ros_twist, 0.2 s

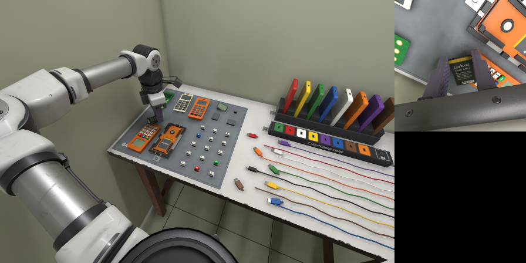R 777 -4 48, 1 0 -100, -98 -19 -1, 32. Base. Camera 247 -20 514, 66 -17 -74, -25 -97 0

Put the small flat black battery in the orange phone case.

twist: {linear: {x: -0.125, y: -0.029, z: -0.002}, angular: {x: 0.03, y: -0.02, z: 0.69}}
gripper: {position: 0.028}
cmd_vel: {linear: {x: 0.000, y: 0.000}, angular: {z: 0.00}}
